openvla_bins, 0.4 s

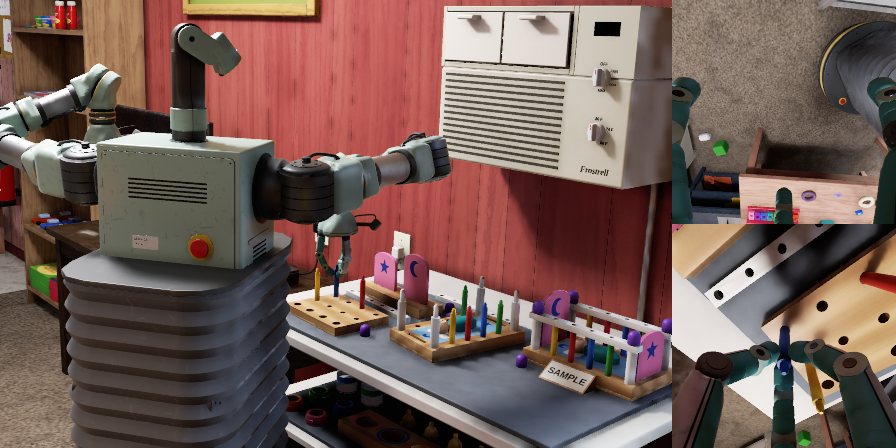R 2 111 2054, -2 97 22, -50 18 -84, 10, tips 0 -13 147, 11 6 147, -11 6 147. L -539 -86 2002, -2 97 22, 97 8 -25, 142, tips 0 82 147, 71 -41 147, -71 -41 147. Base. Camera 669, 2 -97 -23

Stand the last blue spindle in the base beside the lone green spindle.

129 120 126 128 128 128 0 128 136 123 119 122 121 137 123 121 128 128 128 128 128 128 255 128 128 128 128 128 128 128 128 128 128 128 128
